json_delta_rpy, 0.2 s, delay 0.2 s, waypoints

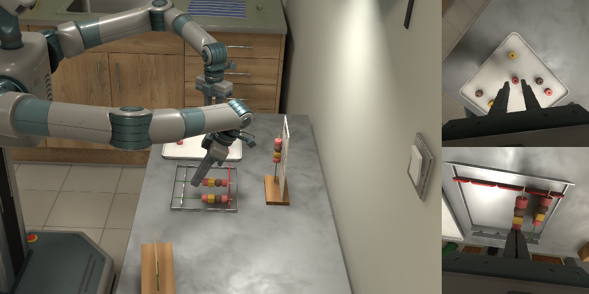R 620 -185 48, -45 0 -90, 0 -100 0, 2. L 661 164 62, 0 0 -100, 80 -60 0, 32. Base. Camera 695 -1573 1005, 0 86 -51, 100 2 3

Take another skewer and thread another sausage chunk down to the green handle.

{"right": {"position": {"x": 0.2, "y": -0.9, "z": -9.7}, "rotation": {"roll": 0.4, "pitch": -0.7, "yaw": 0.4}, "grip": 0.00}, "left": {"position": {"x": 0.9, "y": -0.1, "z": 0.2}, "rotation": {"roll": 0.1, "pitch": 0.3, "yaw": -0.1}}, "base": {"forward": 0.4, "left": 0.6, "turn_left": 0.0}}
